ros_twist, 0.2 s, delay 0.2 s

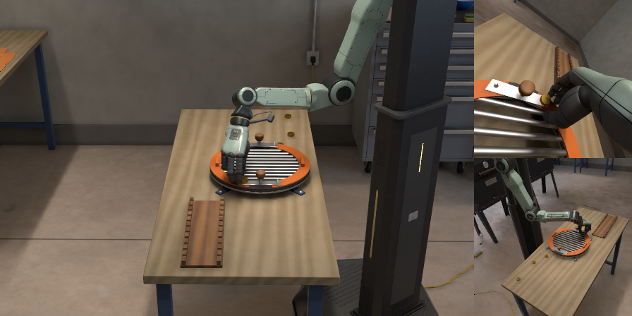R 132 532 68, -1 0 -100, -61 79 1, 32, tips 20 32 149, 32 88 151, 8 79 149, -13 49 80. Base. Camera -1506 1653 1140, 74 -50 -45, -56 -83 0

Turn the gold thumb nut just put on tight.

twist: {linear: {x: -0.104, y: -0.036, z: 0.002}, angular: {x: 0.00, y: 0.00, z: 0.00}}
gripper: {position: 0.030}
thumb: {thumb_x: 0.000, thumb_y: 0.000, thumb_z: 0.000}
index: {index_x: 0.003, index_y: 0.015, index_z: 0.005}
middle: {middle_x: -0.002, middle_y: 0.006, middle_z: 0.000}
ring: {ring_x: 0.000, ring_y: 0.000, ring_z: 0.000}
cmd_vel: {linear: {x: 0.002, y: 0.000}, angular: {z: 0.00}}
